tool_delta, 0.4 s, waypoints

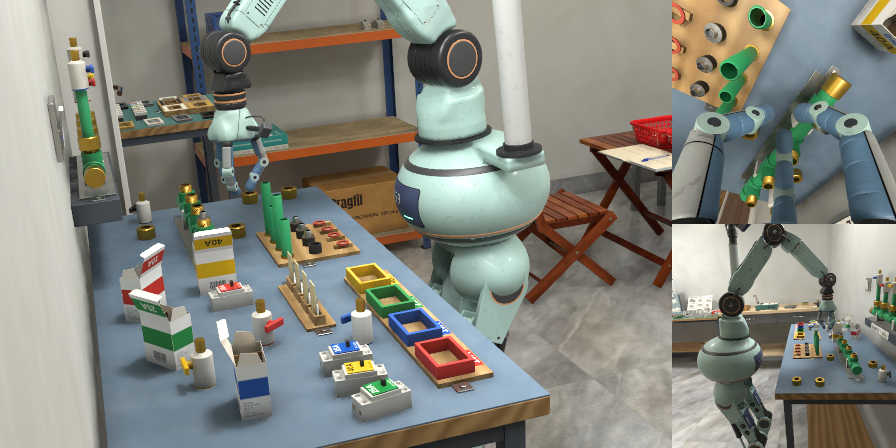R -217 431 1631, -1 100 0, -96 -1 -29, 22, tips 0 -19 147, 16 10 147, -17 10 147. Base. Camera 574, -2 30 95, 100 8 0

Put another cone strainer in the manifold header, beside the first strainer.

R511412499500500501499t500500500i500501500m501499500
